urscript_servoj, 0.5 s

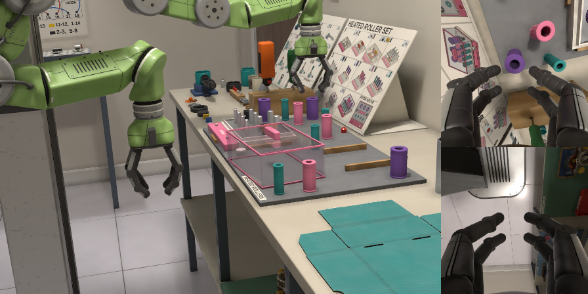R joints -23 -64 19 137 37 -113 62, 140 -174 813, 0 0 -100, 100 -3 0, 29, tips 19 -22 147, 18 22 146, -18 22 147, -18 -22 146. L joints 10 41 21 36 139 120 113, 653 302 881, 0 0 -100, -96 26 0, 41, tips 18 28 146, 18 -28 146, -18 -28 147, -18 29 147. Torso joints 720. Base. Camera 51 -1343 1245, 18 94 -29, 98 -21 -6
servoj([-0.4078, -1.1118, 0.3289, 2.3978, 0.6411, -1.9712, 1.0844]) # right
rq_move(197) # right
set_thumb([0.019, -0.022, 0.147]) # right
set_index([0.018, 0.022, 0.146]) # right
set_middle([-0.018, 0.022, 0.147]) # right
set_ring([-0.018, -0.022, 0.146]) # right
servoj([0.1820, 0.7090, 0.3607, 0.6309, 2.4260, 2.1007, 1.9751]) # left
rq_move(172) # left
set_thumb([0.018, 0.028, 0.146]) # left
set_index([0.018, -0.028, 0.146]) # left
set_middle([-0.018, -0.028, 0.147]) # left
set_ring([-0.018, 0.029, 0.147]) # left
set_torso([0.720])
set_base([0.000, 0.000, 0.0000])

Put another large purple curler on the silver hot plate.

set_index([0.018, 0.022, 0.147]) # right
set_middle([-0.018, 0.023, 0.146]) # right
servoj([0.1771, 0.7213, 0.3122, 0.6272, 2.4598, 2.0406, 2.0137]) # left
